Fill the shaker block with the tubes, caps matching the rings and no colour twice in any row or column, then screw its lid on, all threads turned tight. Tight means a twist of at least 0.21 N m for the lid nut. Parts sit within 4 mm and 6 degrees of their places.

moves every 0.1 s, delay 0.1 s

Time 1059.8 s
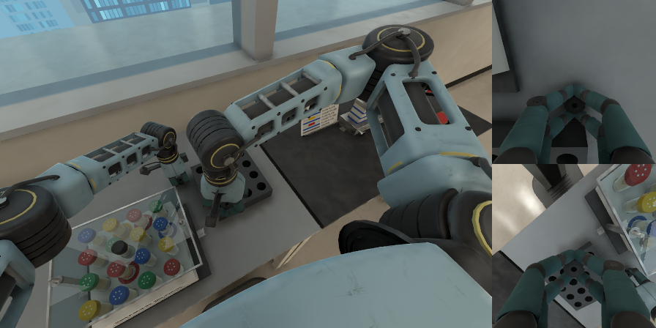C554 R492612299500600500401500516000t519495630i519507630m481511630r481490631e561546329 L446653341500600500456500590000t520504630i519496631m481496631r481506631e425572272

L500477498
L499474498
L500477498
L500480498
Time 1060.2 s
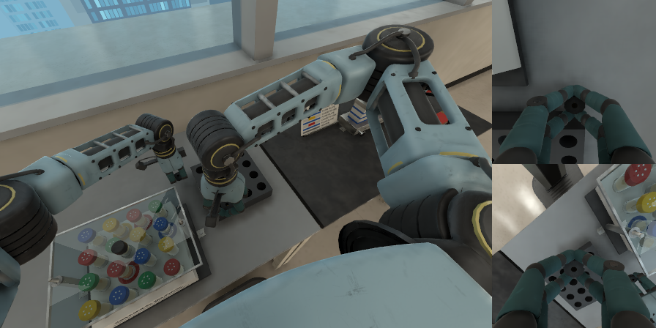C554 R492612299500600500401500516000t519495630i519507630m481511630r481490631e561546329 L446646341500600500456499590000t520504630i519496631m481496631r481506631e422568272

L500488499
L500493499
Le503497502
hold
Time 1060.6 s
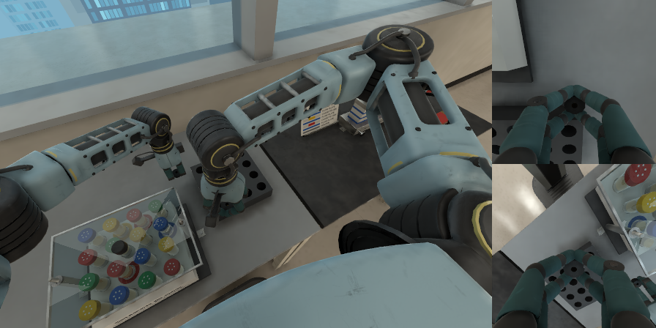C554 R492612299500600500401500516000t519495630i519507630m481511630r481490631e561546329 L446642342500600500456500590000t520504630i519496631m481496631r481506631e421566272

hold
hold
hold
L500492498
L499484497
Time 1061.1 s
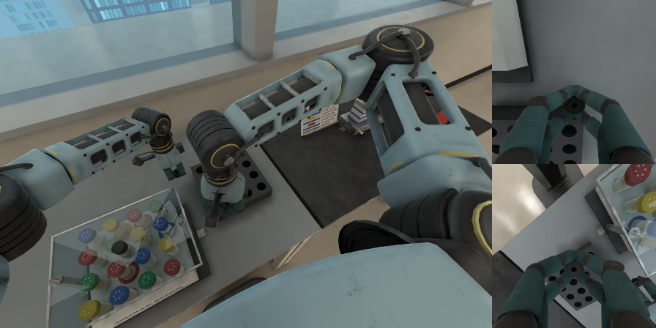C554 R492612299500600500401500516000t519495630i519507630m481511630r481490631e561546329 L446642341500600500456500590000t520504630i519496631m481496631r481506631e421565272

L496472493
L493465488
L488460481
R499499498 L484459474500499500500
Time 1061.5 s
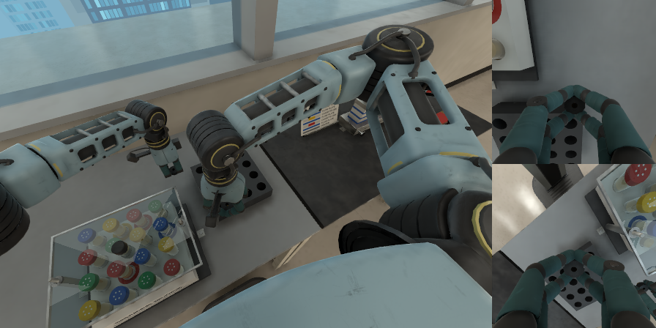C554 R492612299500600500401500516000t519495630i519507630m481511630r481490631e561546328 L445635340499600500456499590000t520504630i519496631m481496631r481506631e417560271

L481460468499493499500
L479462465499486499500
L477469462499478499500
L474477459499473500500
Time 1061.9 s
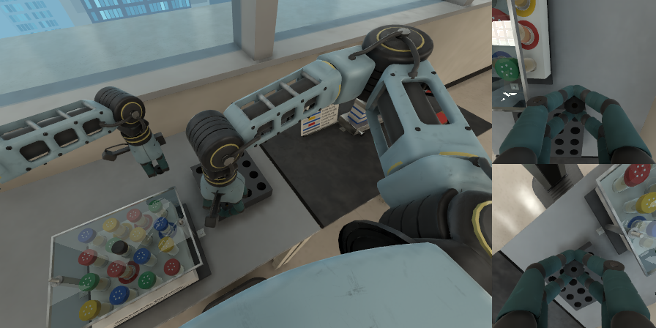C554 R491612299500600500401500516000t519495630i519507630m481511630r481490631e561546329 L439622331500600501450499587000t520504630i519496631m481496631r481506631e405552263

L472486456499468500500
L471492454499465500500
L471496453499461500500
L471497453499459500500e474494457
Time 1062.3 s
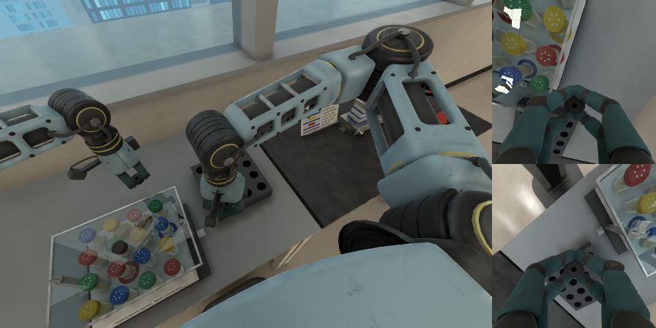C554 R491612299500600500401500516000t519495630i519507630m481511630r481490631e561546329 L430615318500600501424499565000t520504630i519496631m481496631r481506631e393548251

R495500499500498500500 L471498453499456500500e476495454
R489500499500496500500 L471498453499455499500e479498453
R481500499500494500500e479497501 L471498452499454499500e481501449
R474500499501492500500 L470498452499455499500e484503448
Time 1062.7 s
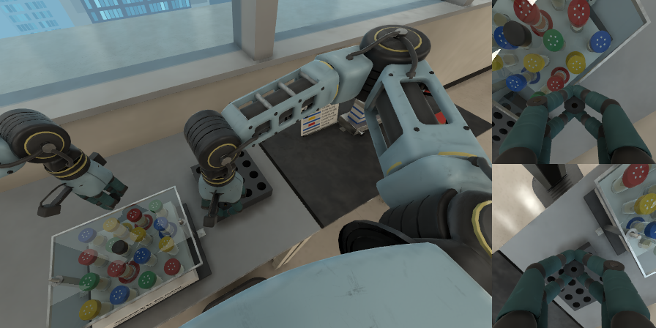C554 R490612299500600500401500514000t519495630i519507630m481511630r481490631e559546329 L420615303500600501403499522000t520504630i519496631m481496631r481506631e384546236

R467500500501491500500 L470498453499455500500e488504449
R462501500501490500500 L470498453499456500500
R459501500500490501500t500508497i500486493m500486494r500515493 L471498453499458500500
R459501499500490501500t500509496i500485492m500484493r500517492 L472498454499460500500
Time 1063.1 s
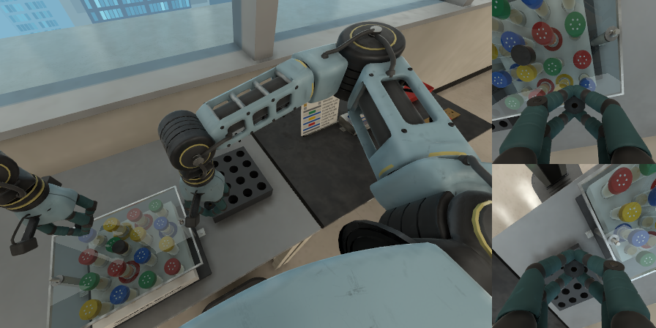C554 R480613300501600500400501504000t519495630i519507630m481511630r481490631e549545329 L410614288500600501404500472000t520504630i519496631m481496631r481506631e379547218

R462501499500490501500t500510495i500483491m500483492r500518491 L474498456499463500500
R467501499500490501500 L476499460499466500500
R475500500500491501500 L481499467499470500500
R482500500500493501500 L486499476499475500500
